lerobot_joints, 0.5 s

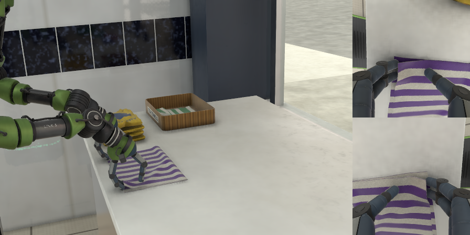R joints -26 -25 108 -34 -41 -133, 377 -136 26, 18 0 -98, -98 6 -18, 46, tips 0 -31 146, 12 33 147, -12 32 147. L joints -28 -27 108 -38 -44 -125, 365 136 25, 18 0 -98, 98 12 18, 45, tips 0 32 146, 12 -30 147, -12 -30 147. Torso joints 750. Base. Camera 169 -1430 644, 26 92 -30, 96 -29 -5
{"right_j1.pos": -25.6, "right_j2.pos": -25.3, "right_j3.pos": 107.6, "right_j4.pos": -34.1, "right_j5.pos": -41.1, "right_j6.pos": -132.9, "right_grip.pos": 36, "right_thumb_x.pos": 0.0, "right_thumb_y.pos": -30.6, "right_thumb_z.pos": 145.6, "right_index_x.pos": 11.5, "right_index_y.pos": 32.6, "right_index_z.pos": 146.8, "right_middle_x.pos": -11.5, "right_middle_y.pos": 31.5, "right_middle_z.pos": 146.9, "left_j1.pos": -28.1, "left_j2.pos": -26.6, "left_j3.pos": 108.1, "left_j4.pos": -38.5, "left_j5.pos": -43.6, "left_j6.pos": -125.2, "left_grip.pos": 35, "left_thumb_x.pos": 0.0, "left_thumb_y.pos": 32.1, "left_thumb_z.pos": 145.8, "left_index_x.pos": 11.5, "left_index_y.pos": -29.8, "left_index_z.pos": 146.9, "left_middle_x.pos": -11.5, "left_middle_y.pos": -29.7, "left_middle_z.pos": 147.1, "t1.pos": 750.1, "forward.pos": 0.0, "left.pos": 0.0, "turn_left.pos": 0.0}

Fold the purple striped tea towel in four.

{"right_j1.pos": -25.4, "right_j2.pos": -25.0, "right_j3.pos": 109.1, "right_j4.pos": -29.6, "right_j5.pos": -45.0, "right_j6.pos": -137.1, "right_grip.pos": 48, "right_thumb_x.pos": 0.0, "right_thumb_y.pos": -39.0, "right_thumb_z.pos": 145.4, "right_index_x.pos": 11.5, "right_index_y.pos": 38.3, "right_index_z.pos": 146.6, "right_middle_x.pos": -11.5, "right_middle_y.pos": 37.6, "right_middle_z.pos": 146.2, "left_j1.pos": -27.6, "left_j2.pos": -26.3, "left_j3.pos": 109.7, "left_j4.pos": -33.1, "left_j5.pos": -46.9, "left_j6.pos": -130.7, "left_grip.pos": 47, "left_thumb_x.pos": 0.0, "left_thumb_y.pos": 39.1, "left_thumb_z.pos": 145.8, "left_index_x.pos": 11.5, "left_index_y.pos": -38.5, "left_index_z.pos": 146.1, "left_middle_x.pos": -11.5, "left_middle_y.pos": -38.7, "left_middle_z.pos": 146.2, "t1.pos": 750.1, "forward.pos": 0.2, "left.pos": -0.1, "turn_left.pos": 0.0}
